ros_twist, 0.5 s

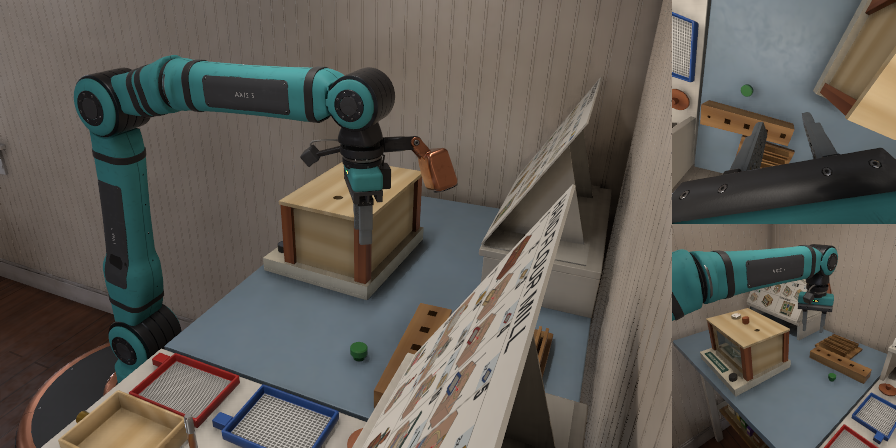R 622 -220 201, 1 1 -100, -23 97 1, 47. Base. Camera 674 -1053 616, -10 89 -44, 99 11 -2

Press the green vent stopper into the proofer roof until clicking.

twist: {linear: {x: -0.001, y: -0.127, z: -0.204}, angular: {x: 0.00, y: 0.00, z: -0.37}}
gripper: {position: 0.047}
cmd_vel: {linear: {x: 0.000, y: 0.000}, angular: {z: 0.000}}
